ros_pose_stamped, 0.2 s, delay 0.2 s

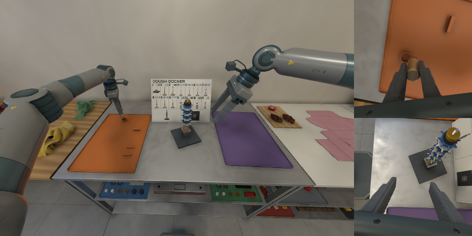R 571 -157 258, 5 42 -91, 99 -12 0, 74. L 783 399 107, 1 1 -100, -93 -36 -1, 26. Base. Head 1 40. Camera 143 2 590, 77 2 -64, 2 -100 0
right_pose: {position: {x: 0.5711, y: -0.1567, z: 0.2581}, orientation: {x: -0.731, y: -0.647, z: -0.164, w: 0.143}}
right_gripper: {position: 0.0740}
left_pose: {position: {x: 0.7827, y: 0.3990, z: 0.1072}, orientation: {x: -0.826, y: 0.564, z: -0.001, w: 0.007}}
left_gripper: {position: 0.0257}
base: {forward: 0.0000, left: 0.0000, turn_left: 0.000}
head: {pan: 0.025, tilt: 0.692}

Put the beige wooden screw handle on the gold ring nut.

right_pose: {position: {x: 0.5709, y: -0.1566, z: 0.2580}, orientation: {x: -0.731, y: -0.647, z: -0.164, w: 0.142}}
left_pose: {position: {x: 0.6904, y: 0.3553, z: 0.1819}, orientation: {x: -0.941, y: 0.339, z: -0.001, w: 0.001}}
left_gripper: {position: 0.0177}
base: {forward: -0.0001, left: 0.0000, turn_left: 0.000}
head: {pan: 0.028, tilt: 0.693}
